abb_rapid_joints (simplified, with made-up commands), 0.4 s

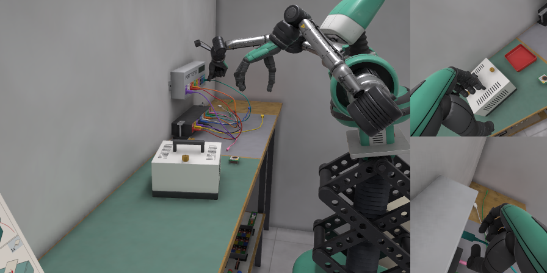R joints 125 33 -121 65 -107 91 -54, 680 -361 190, 28 -8 -96, -6 -100 7, 11, tips 18 28 107, 17 66 108, 6 43 74, -10 41 63, -22 39 57. L joints -28 85 85 131 95 -97 36, 373 331 308, 0 0 -100, -100 0 0, 61, tips 15 -9 125, 21 -85 126, 4 -85 125, -12 -86 122, -27 -87 110. Torso joints 188. Base. Camera 211 1541 538, 24 -92 -30, -97 -25 1
T_ROB_R: MoveAbsJ [125.3,32.7,-121.4,65.3,-107.2,91.3,-54.1], v10, fine, tool0;
T_ROB_R: g_MoveTo 11.4;
T_ROB_R: Set_thumb [18.1,28.1,106.9];
T_ROB_R: Set_index [17.4,65.6,107.8];
T_ROB_R: Set_middle [5.9,43.2,74.1];
T_ROB_R: Set_ring [-9.6,40.6,63.5];
T_ROB_R: Set_little [-21.6,39.3,57.2];
T_ROB_L: MoveAbsJ [-28.4,84.9,84.9,130.9,94.5,-96.9,36.1], v10, fine, tool0;
T_ROB_L: g_MoveTo 60.6;
T_ROB_L: Set_thumb [15.3,-9.2,124.5];
T_ROB_L: Set_index [20.9,-85.0,125.6];
T_ROB_L: Set_middle [4.1,-84.7,125.3];
T_ROB_L: Set_ring [-12.4,-85.6,121.6];
T_ROB_L: Set_little [-27.0,-87.1,109.5];
Set_torso [187.5];
Set_base [0.0,0.0,0.0];

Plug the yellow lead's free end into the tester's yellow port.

T_ROB_R: MoveAbsJ [129.6,41.0,-120.8,78.5,-111.3,88.3,-43.5], v150, fine, tool0;
T_ROB_R: g_MoveTo 9.2;
T_ROB_R: Set_thumb [17.4,29.1,106.3];
T_ROB_R: Set_index [17.4,64.4,107.7];
T_ROB_R: Set_middle [5.7,43.5,73.9];
T_ROB_R: Set_ring [-9.6,40.6,65.7];
T_ROB_R: Set_little [-21.6,39.3,59.0];
T_ROB_L: MoveAbsJ [-28.5,84.9,84.8,130.9,94.4,-96.8,36.0], v10, fine, tool0;
T_ROB_L: g_MoveTo 60.7;
T_ROB_L: Set_thumb [15.4,-8.9,124.5];
T_ROB_L: Set_index [20.9,-84.4,125.6];
T_ROB_L: Set_middle [4.1,-84.4,125.3];
T_ROB_L: Set_ring [-12.4,-85.8,121.6];
T_ROB_L: Set_little [-27.0,-87.2,109.5];
Set_base [-0.1,-0.1,0.0];
